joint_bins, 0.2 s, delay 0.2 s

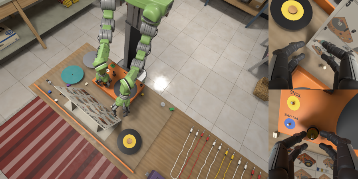R joints -37 47 47 15 126 140 52, 551 159 105, -1 0 -100, -37 93 0, 32, tips 18 -24 146, 18 24 147, -18 23 146, -18 -23 146. L joints 20 21 50 58 137 123 -113, 661 411 133, 47 17 -87, 60 -78 17, 42, tips 18 29 146, 18 -29 146, -18 -30 147, -18 30 147. Torso joints 639. Base. Camera 876 588 1114, -39 -20 -90, -61 78 10

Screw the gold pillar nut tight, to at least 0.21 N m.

126 123 134 129 126 130 41 64 128 128 128 128 128 128 128 128 128 128 128 128 128 128 128 128 128 128 128 86 128 128 128 128 128 128 128 128 128 128 128 128 128 128 128 128
